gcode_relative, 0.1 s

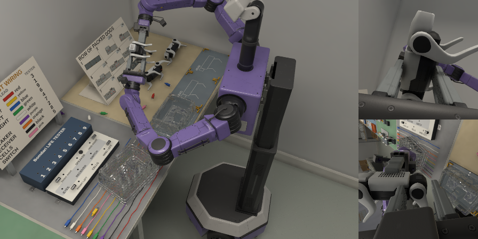R 543 -56 357, -8 79 -61, 21 -58 -78, 46. L 529 18 366, 7 -79 61, -100 -6 3, 51. Base. Camera -1 1267 1411, 17 -66 -74, -96 -27 2

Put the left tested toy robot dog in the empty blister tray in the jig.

T1 G91 G1 X-0.2 Y0.5 Z-0.3 A0.0 B0.0 C0.0 S5.7
T2 G91 G1 X0.0 Y0.0 Z0.0 A0.0 B0.0 C0.0 S41.5
